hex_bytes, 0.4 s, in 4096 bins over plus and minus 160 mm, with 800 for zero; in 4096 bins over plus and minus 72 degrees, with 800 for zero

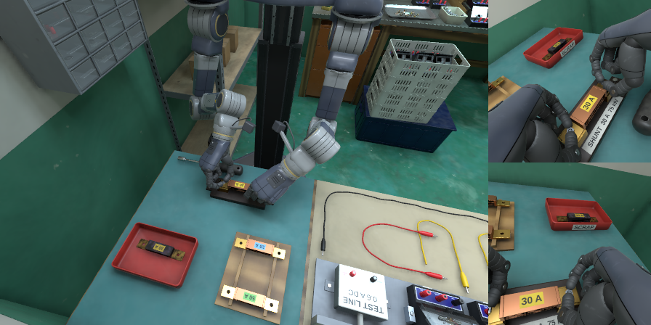R -65 597 416, 25 93 -28, -76 0 -65, 0, tips 18 36 106, 20 56 108, 7 43 64, -10 41 58, -21 41 53. L 30 595 390, -24 93 28, 76 0 65, 0, tips 18 -35 107, 19 -55 108, 7 -43 65, -9 -41 58, -21 -40 53. Base. Camera 633, 0 77 64, 100 0 0

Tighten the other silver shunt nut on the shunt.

80C7F580189A801682FFF7FA7AE8247FB85A8368008078028037FC7FA7F88008048077FD80B89C80467CFFF7FC8638307ED7A28378008088147FF7F9801800800800800800800
